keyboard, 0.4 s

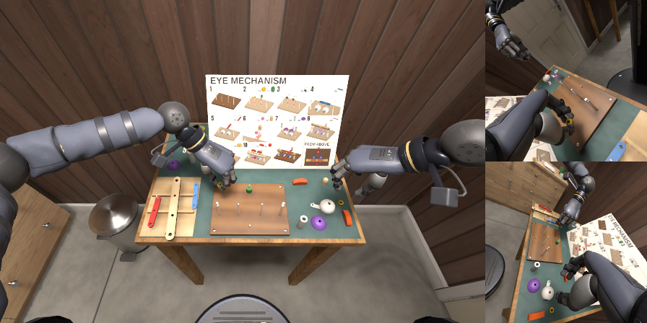R 248 438 263, 0 100 0, -87 0 50, 29, tips 15 25 125, 23 68 126, 6 69 126, -10 41 66, -22 39 59. L -64 522 329, 0 100 0, -94 0 35, 7, tips 15 -35 124, 24 -57 126, 6 -57 126, -10 -41 57, -21 -40 52. Base. Head 0 52. Camera 1472, 0 79 61, 100 0 0

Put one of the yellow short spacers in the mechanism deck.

R> x1 L> d43 r15 s51 x7 little -1 -2 -1
